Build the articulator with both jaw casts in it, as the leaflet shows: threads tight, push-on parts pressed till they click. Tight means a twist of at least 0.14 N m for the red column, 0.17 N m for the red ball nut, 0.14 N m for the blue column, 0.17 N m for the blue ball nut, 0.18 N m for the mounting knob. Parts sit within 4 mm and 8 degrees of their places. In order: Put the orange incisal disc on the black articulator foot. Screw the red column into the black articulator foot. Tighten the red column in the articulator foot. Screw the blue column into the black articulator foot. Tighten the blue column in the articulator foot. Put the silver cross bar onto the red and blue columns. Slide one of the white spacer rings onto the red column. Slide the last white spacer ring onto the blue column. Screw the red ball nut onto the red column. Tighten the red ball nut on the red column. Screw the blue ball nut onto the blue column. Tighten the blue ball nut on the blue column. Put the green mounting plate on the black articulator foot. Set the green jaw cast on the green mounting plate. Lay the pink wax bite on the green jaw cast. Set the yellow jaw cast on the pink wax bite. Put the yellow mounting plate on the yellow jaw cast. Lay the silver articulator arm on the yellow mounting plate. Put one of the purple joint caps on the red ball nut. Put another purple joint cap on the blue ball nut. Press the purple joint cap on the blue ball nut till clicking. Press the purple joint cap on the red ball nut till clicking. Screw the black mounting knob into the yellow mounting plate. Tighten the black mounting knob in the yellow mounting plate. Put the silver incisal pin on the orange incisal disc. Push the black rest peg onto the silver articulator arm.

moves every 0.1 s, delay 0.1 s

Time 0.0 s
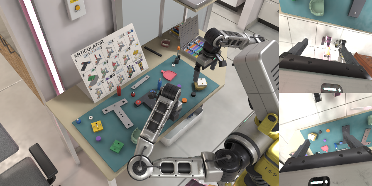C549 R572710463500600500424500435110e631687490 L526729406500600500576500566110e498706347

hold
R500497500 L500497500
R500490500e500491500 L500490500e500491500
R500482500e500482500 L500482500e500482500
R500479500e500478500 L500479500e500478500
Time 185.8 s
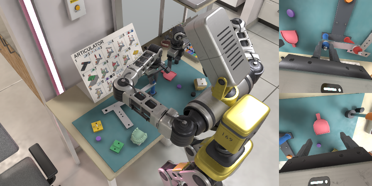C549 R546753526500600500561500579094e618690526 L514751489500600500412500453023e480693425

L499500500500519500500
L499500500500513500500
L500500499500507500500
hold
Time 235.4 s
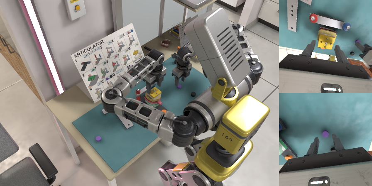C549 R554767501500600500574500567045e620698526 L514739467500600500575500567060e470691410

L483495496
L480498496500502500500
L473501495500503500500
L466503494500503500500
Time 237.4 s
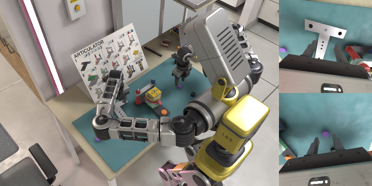C549 R554767501500600500574500567045e620698526 L468766457500600500583500556060e463704386

L498504499
hold
hold
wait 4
L500507501
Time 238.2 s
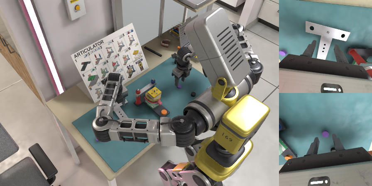C549 R554767501500600500574500567045e620698526 L467768457500600500583500556060e463705385

L500514502
L500518502e501504504
L500517501
L499512500
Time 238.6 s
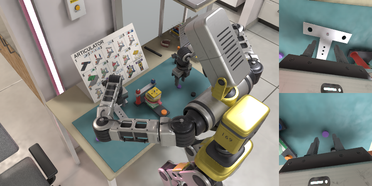C549 R554767501501600500574500567045e620698526 L467774458500600500583500556060e464707387

L500507500
L500503500
hold
hold
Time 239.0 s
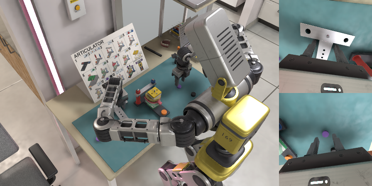C549 R554767501500600500574500567045e620698526 L467776458500600500583500556060e464708387

L500500500500500500460
L500500500500500500460
L500500500500500500460
L500500500500501499490
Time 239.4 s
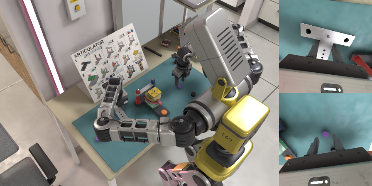C549 R554767501500600500574500567045e620698526 L467776458500600500583500556041e464708387

L500500500500501499490
L500500500500500500490
hold
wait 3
L500489500
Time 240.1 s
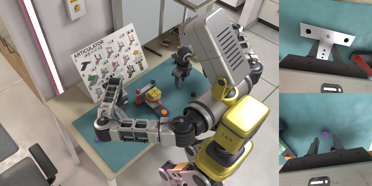C549 R554767501500600500574500567045e620698526 L467776458500600500583500556041e464708387

L501477500
L502463501
L503455501
L504454502
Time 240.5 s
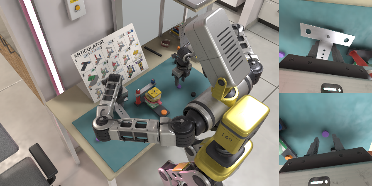C549 R554767501501600500574500567045e620698526 L467762458500600500583500556041e463702386

L505459502e499482503
L506463503500499500500e499481504
L508465503
L511471503499499500500
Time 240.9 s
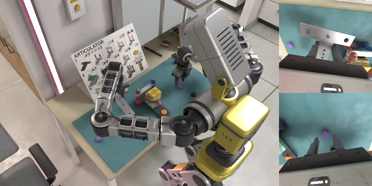C549 R554767501501600500574500567045e620699526 L469748459500600500582500557041e463695387

L513477505500499500500
L515486506500498500500
L518491506500498499500
L519494506500498499500
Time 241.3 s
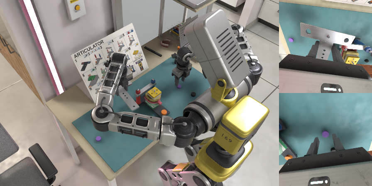C549 R554767501500600500574500567045e620699526 L476739461500600500581500558041e463692391

L521495508500498500500
L530494511500497500500
L539492514500496500500
L543492515500496500500
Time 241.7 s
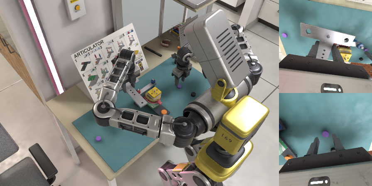C549 R554767501501600500574500567045e620699526 L487737465500600500579500562041e465691399

L541492515500496500500
L531494511
L521496507500498499500
L515498505
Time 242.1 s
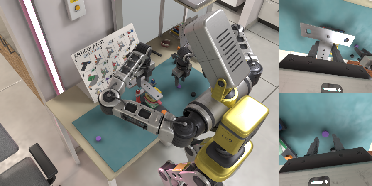C549 R554767501501600500574500567045e620699526 L503734471500600500576500566041e469690408

L512498504500499500500
L512499504500499500500e504496508
L511500504500499500500e504497508
L508503503e503500506
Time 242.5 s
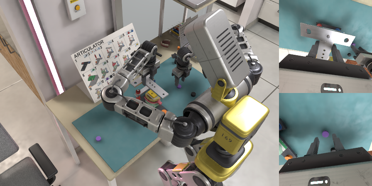C549 R554767501501600500574500567045e620698526 L508733473500600500574500567041e471688412

L504504501e501501502
L502502501
hold
hold
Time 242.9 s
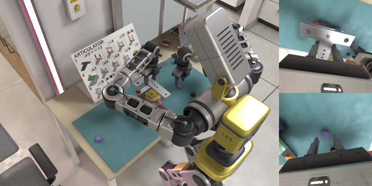C549 R554767501501600500574500567045e620698526 L510735474500600500574500567041e472689413

hold
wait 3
L500507499
L500514499499499500500
L500515499
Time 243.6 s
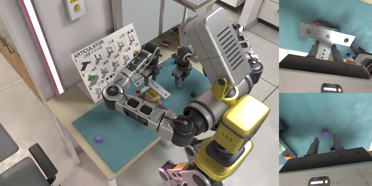C549 R554767501500600500574500567045e620698526 L510738473500600500574500568041e471691413

L500513500
L500509500
L500505500
hold
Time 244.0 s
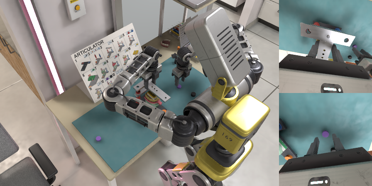C549 R554767501501600500574500567045e620698526 L510743473500600499573500568041e471693413

hold
hold
L500504499
L500508499
L500507500
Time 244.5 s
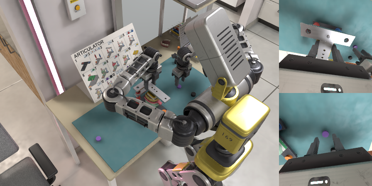C549 R554767501501600500574500567045e620698526 L510745473500600499573501568041e471694413

L501504500
L501502500
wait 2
L500500500
L500500500500500500510
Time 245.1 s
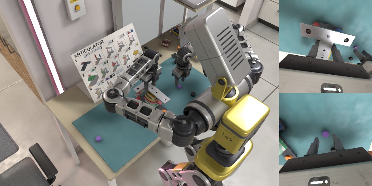C549 R554767501500600500574500567045e620698526 L510746473500600499573500568041e471695413

hold
hold
hold
L500499500
L499492499
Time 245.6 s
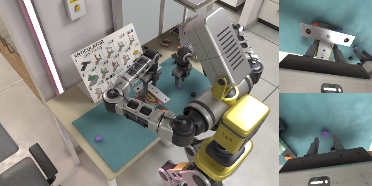C549 R554767501500600500574500567045e620698526 L510746473500600499573500568051e471695413

L498485498
L494484494
L489487490500500500492
L485492487
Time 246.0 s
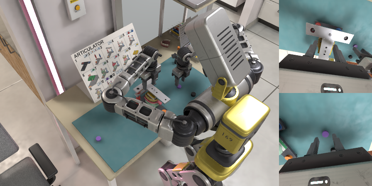C549 R554767501500600500574500567045e620698526 L507740471500600500573500568044e470692410

L482496484
L476499478
L469501472e487500463
L465504467e487500455
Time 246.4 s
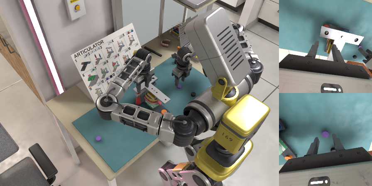C549 R554767501500600500574500567045e620698526 L495739459500600500573500568043e465692397

L464506466
L464511466
L464515467
L465519468
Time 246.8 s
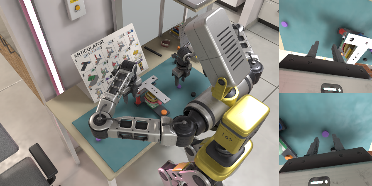C549 R554767501500600500574500567045e620698526 L481743446500600500573500568043e462694377

L465521468
L466522468
L466523469
L466523469
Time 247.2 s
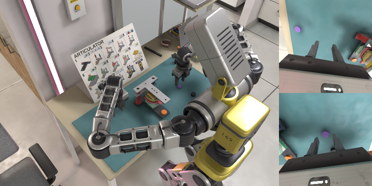C549 R554767501500600500574500567045e620698526 L466753432500600500573500568043e464698361

L466523469
L467522469
L468521470
L473518475
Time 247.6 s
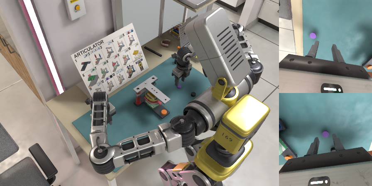C549 R554767501500600500574500567045e620698526 L452763419500600500573500568043e467699349

L480513482
L488508489
L493505494
hold
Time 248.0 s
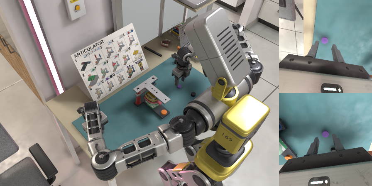C549 R554767501500600500574500567045e620698526 L445767413500600500574500568043e468700346

L499500499
hold
hold
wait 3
L500507501e499497501
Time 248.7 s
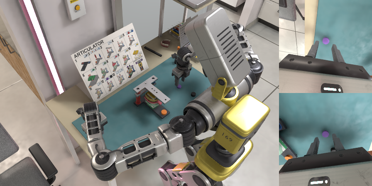C549 R554767501500600500574500567045e620698526 L445767413500600500573500568043e468700346

L500514502
L500517502
L500518500
L500513500
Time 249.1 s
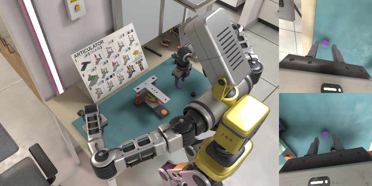C549 R554767501500600500574500567045e620698526 L445774413500600499573500568043e468700348

L500507500
L500503500
hold
hold
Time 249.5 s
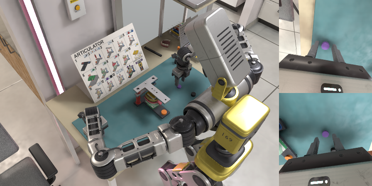C549 R554767501500600500574500567045e620698526 L445776413500600500573500568043e468701348

L500499500501500500460
L500500500501500500460
L500500500500500500465
hold
hold
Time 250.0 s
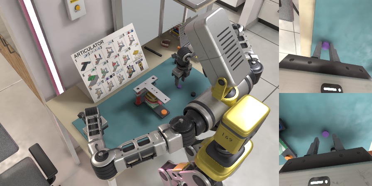C549 R554767501500600500574500567045e620698526 L445776413500600500573500568024e468701348

hold
L501491501
L503483503
L506480507
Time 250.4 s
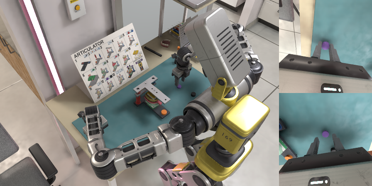C549 R554767501501600500574500567045e620698526 L446772414500600500574500568024e468700347

L510482512
L515483517
L518484521
L524481528
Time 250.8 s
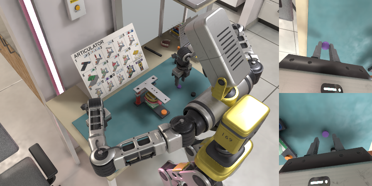C549 R554767501501600500574500567045e620698526 L452764421500600500573500568024e466699351

L529478533
L532477536
L532475537e492492535
L532475537
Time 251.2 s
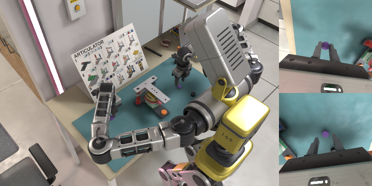C549 R554767501501600500574500567045e620698526 L465754436500600500573500568024e463698364

L532475537
L532476537
L532476537
L532477536
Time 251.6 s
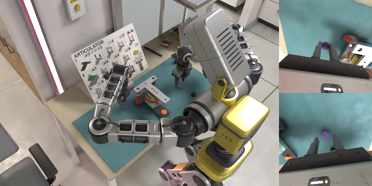C549 R554767501501600500574500567045e620698526 L481742455500600500573500568024e462694383

L530479534
L525484528
L518489521
L512493515
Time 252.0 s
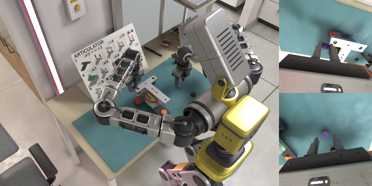C549 R554767501501600500574500567045e620698526 L490736465500600500573500568024e465691398

L509496510e504493511
L508498509e503494508
L507499508e503498508
L505502506
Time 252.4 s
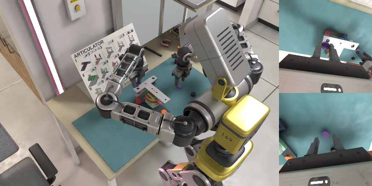C549 R554767501500600500574500567045e620698526 L493735469500600500573500568024e467689403

L503504504
hold
hold
hold
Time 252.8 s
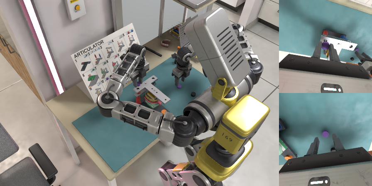C549 R554767501500600500574500567045e620698526 L494736470500600500573500568024e467690404

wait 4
L500507500
L500514500
L500516499
L500514499500501500500
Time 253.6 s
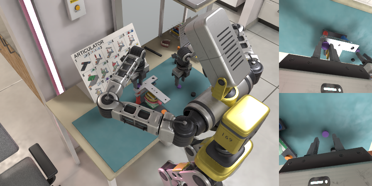C549 R554767501500600500574500567045e620698526 L494741470500600500573500568024e467692404

L500510500
L500506500500500500500
hold
hold
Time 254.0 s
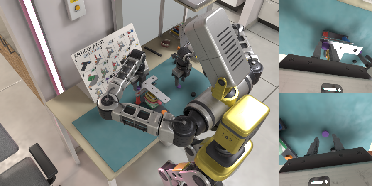C549 R554767501500600500574500567045e620698526 L494743470500600500574500567024e467694403

L500500500
hold
R500501500 L500500500500500500511
R500507500
R500514500500499500500 L500499500
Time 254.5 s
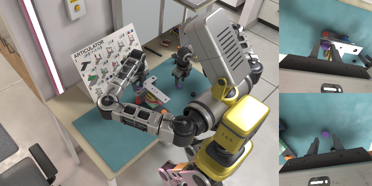C549 R554768501500600500574500567045e620699526 L494743470500600500574500567035e467694403

R500518500 L499492500
R500518501 L498484499
R500513500 L494483494
R500507500 L490486489500500500505
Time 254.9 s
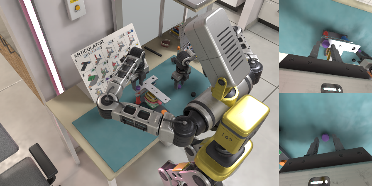C549 R554775501501600500573500568045e619702526 L492738468500600500574500567035e466691402

L486491484
R500500500500500501460 L483497481
R500500500500500501460 L480505478
R500500500500500500460 L478511475
